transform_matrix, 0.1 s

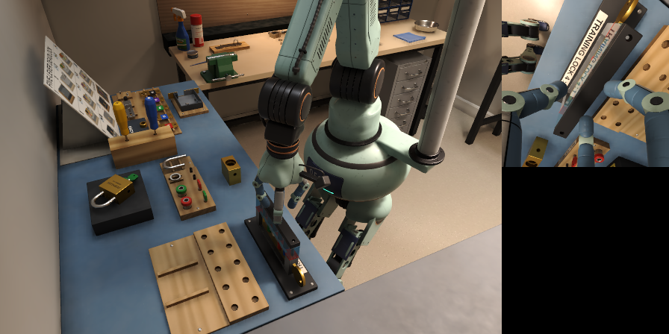R 370 139 135, 1 0 -100, 97 -25 0, 45, tips 0 -30 147, 27 16 148, -26 16 148. Base. Camera 757 540 684, -48 -62 -62, -79 62 -1
matrix: 0.251 0.968 0.005 0.370 0.968 -0.251 0.001 0.139 0.002 0.005 -1.000 0.135; gripper: 0.045; thumb: 0.000 -0.030 0.147; index: 0.027 0.016 0.148; middle: -0.026 0.016 0.148
base: 0.000 0.000 0.000

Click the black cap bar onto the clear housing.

matrix: 0.251 0.968 0.005 0.382 0.968 -0.251 0.001 0.137 0.002 0.005 -1.000 0.131; middle: -0.026 0.016 0.147
